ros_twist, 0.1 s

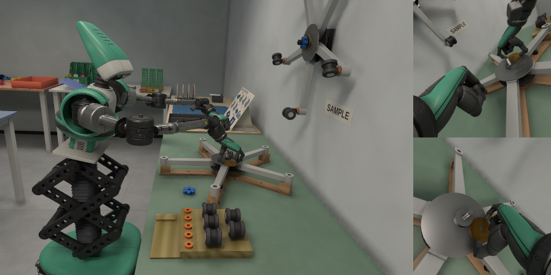R 676 -174 83, 1 0 -100, 100 8 1, 34, tips 15 13 110, 15 81 110, 7 43 65, -10 41 58, -21 40 53. L 663 43 145, 23 -29 -93, -68 64 -37, 0, tips 21 -44 80, 18 -48 125, 6 -44 74, -10 -40 66, -22 -39 60. Base. Camera 451 -1355 590, 9 95 -31, 100 -7 6

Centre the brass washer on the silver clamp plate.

right_twist: {linear: {x: 0.001, y: 0.001, z: 0.021}, angular: {x: 0.00, y: 0.00, z: 0.00}}
right_gripper: {position: 0.020}
right_thumb: {thumb_x: 0.000, thumb_y: 0.000, thumb_z: 0.000}
right_index: {index_x: 0.000, index_y: 0.000, index_z: 0.000}
right_middle: {middle_x: 0.000, middle_y: 0.010, middle_z: -0.015}
right_ring: {ring_x: 0.001, ring_y: 0.006, ring_z: -0.014}
right_little: {little_x: -0.004, little_y: 0.010, little_z: -0.017}
left_twist: {linear: {x: 0.000, y: 0.000, z: 0.000}, angular: {x: 0.00, y: 0.00, z: 0.00}}
left_gripper: {position: 0.000}
left_thumb: {thumb_x: 0.000, thumb_y: 0.000, thumb_z: 0.000}
left_index: {index_x: 0.000, index_y: 0.000, index_z: 0.000}
left_middle: {middle_x: 0.000, middle_y: 0.000, middle_z: 0.000}
left_ring: {ring_x: 0.000, ring_y: 0.000, ring_z: 0.000}
left_little: {little_x: 0.000, little_y: 0.000, little_z: 0.000}
cmd_vel: {linear: {x: 0.000, y: 0.000}, angular: {z: 0.00}}
